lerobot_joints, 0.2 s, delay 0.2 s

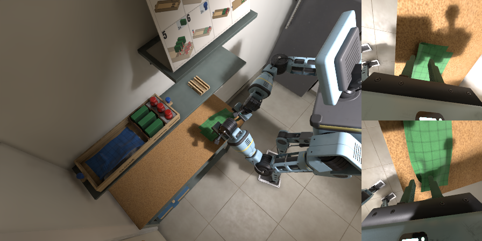R joints 105 5 -94 88 -122 77 16, 515 72 774, 31 10 -95, 91 -32 26, 34. L joints 60 11 -12 97 18 -109 -93, 577 231 772, 25 -5 -97, 91 -32 26, 34. Torso joints 367. Base. Camera 521 746 1978, 23 -38 -90, -90 -43 -4
{"right_j1.pos": 105.2, "right_j2.pos": 4.6, "right_j3.pos": -94.3, "right_j4.pos": 88.2, "right_j5.pos": -122.4, "right_j6.pos": 77.3, "right_j7.pos": 15.6, "right_grip.pos": 31, "left_j1.pos": 59.8, "left_j2.pos": 11.0, "left_j3.pos": -12.5, "left_j4.pos": 97.2, "left_j5.pos": 17.6, "left_j6.pos": -108.6, "left_j7.pos": -93.2, "left_grip.pos": 31, "t1.pos": 366.6, "forward.pos": 0.0, "left.pos": 0.0, "turn_left.pos": 0.0}

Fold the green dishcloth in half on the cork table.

{"right_j1.pos": 104.7, "right_j2.pos": 5.0, "right_j3.pos": -93.4, "right_j4.pos": 86.8, "right_j5.pos": -120.8, "right_j6.pos": 76.0, "right_j7.pos": 14.0, "right_grip.pos": 31, "left_j1.pos": 61.2, "left_j2.pos": 10.6, "left_j3.pos": -13.0, "left_j4.pos": 94.6, "left_j5.pos": 17.5, "left_j6.pos": -109.4, "left_j7.pos": -93.2, "left_grip.pos": 31, "t1.pos": 366.6, "forward.pos": -0.2, "left.pos": 0.2, "turn_left.pos": 0.0}
